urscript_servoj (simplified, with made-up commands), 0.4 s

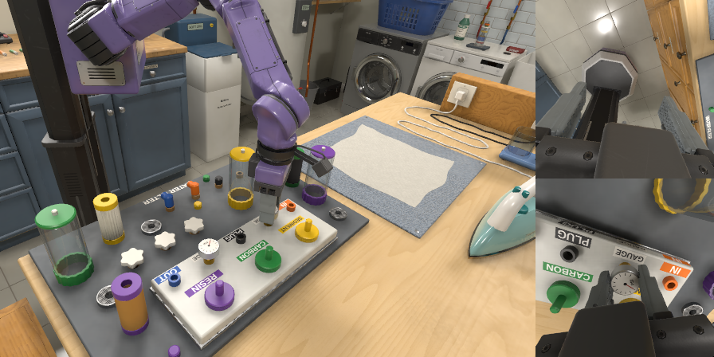R joints 123 12 -57 87 67 -68 149, 399 -614 77, 0 0 -100, 46 89 0, 34. L joints 126 5 77 87 95 101 -136, 417 -75 247, 0 0 -100, 0 -100 0, 94. Torso joints 752. Base. Camera 244 -1115 509, 23 79 -56, 97 -22 8
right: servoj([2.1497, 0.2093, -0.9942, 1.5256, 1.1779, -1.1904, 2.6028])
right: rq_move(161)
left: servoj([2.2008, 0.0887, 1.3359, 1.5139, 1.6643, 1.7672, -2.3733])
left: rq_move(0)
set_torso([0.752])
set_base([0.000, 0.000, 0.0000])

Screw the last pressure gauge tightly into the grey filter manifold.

right: servoj([2.1502, 0.2094, -0.9915, 1.5245, 1.1749, -1.1883, 2.5885])
right: rq_move(121)
set_base([0.000, 0.000, -0.0001])
